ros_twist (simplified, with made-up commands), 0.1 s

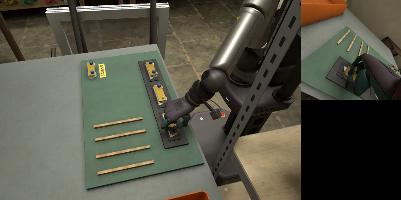R 458 229 46, 0 0 -100, 100 0 0, 7, tips 18 31 107, 18 62 108, 6 44 66, -10 42 59, -22 41 53. Base. Camera 655 669 737, -15 -65 -75, -97 23 1

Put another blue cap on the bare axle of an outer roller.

twist: {linear: {x: -0.004, y: -0.010, z: 0.047}, angular: {x: 0.00, y: 0.00, z: 0.18}}
gripper: {position: 0.014}
thumb: {thumb_x: 0.000, thumb_y: 0.000, thumb_z: 0.000}
index: {index_x: -0.009, index_y: 0.002, index_z: -0.002}
middle: {middle_x: 0.000, middle_y: -0.010, middle_z: 0.030}
ring: {ring_x: 0.000, ring_y: -0.010, ring_z: 0.010}
little: {little_x: 0.000, little_y: 0.000, little_z: 0.000}
cmd_vel: {linear: {x: 0.000, y: 0.000}, angular: {z: 0.00}}
